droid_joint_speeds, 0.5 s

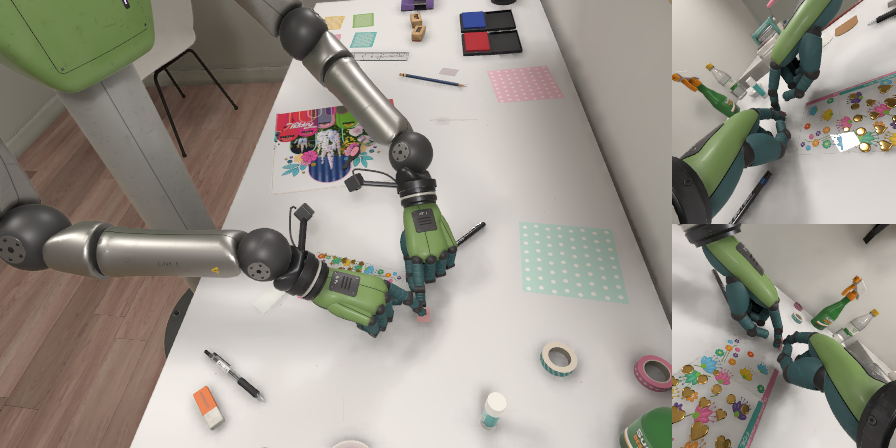R joints 31 12 -41 68 16 -35 16, 660 -51 11, 24 10 -97, 90 36 26, 0, tips 33 78 94, 29 110 121, 5 40 64, -10 38 59, -22 37 55. L joints 43 12 -50 45 82 -31 -52, 678 49 -7, 17 -20 -97, -64 72 -26, 0, tips 33 -78 94, 29 -110 122, 6 -40 64, -10 -38 59, -22 -38 55. Camera 858 -326 621, -46 49 -74, 81 57 -12

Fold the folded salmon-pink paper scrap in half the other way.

[0.00, -0.02, 0.00, -0.01, -0.02, 0.01, 0.01, 1.00, 0.000, 0.000, 0.000, 0.000, 0.000, 0.000, 0.000, 0.000, 0.000, 0.000, 0.000, 0.000, 0.000, 0.000, 0.000, -0.02, 0.04, 0.01, 0.05, 0.00, -0.01, 0.01, 1.00, 0.000, 0.000, 0.000, 0.000, 0.000, -0.001, 0.000, 0.000, 0.000, 0.000, 0.000, 0.000, 0.000, 0.000, 0.000]
